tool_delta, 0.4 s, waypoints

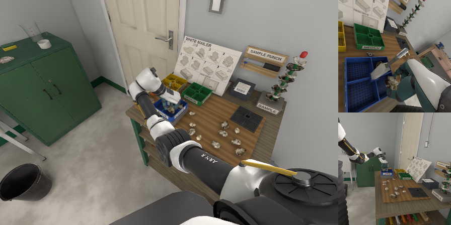R 15 575 533, -1 100 -1, 100 1 9, 24, tips 15 17 124, 15 68 125, 6 45 63, -10 42 56, -22 42 51. Base. Head -24 49. Camera 694, 0 76 65, 100 0 0

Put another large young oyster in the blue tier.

R501495501501500500485t501512498i501488497m500499501r500500501l501499501 B500500500
